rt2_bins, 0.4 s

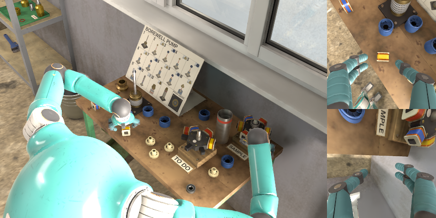R 633 -289 847, 45 -2 -89, 89 6 45, 62, tips 0 -40 145, 12 39 147, -12 39 147. L 433 264 831, 34 35 -87, 71 -70 -1, 62, tips 0 40 146, 12 -39 147, -12 -39 147. Base. Camera -321 -591 1960, 56 48 -67, 65 -76 0

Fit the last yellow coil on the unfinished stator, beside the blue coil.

0 128 128 128 128 128 128 129 128 128 128 128 128 128 128 128 128 133 129 113 129 126 132 170 128 118 128 128 138 128 128 138 128 128 128 128
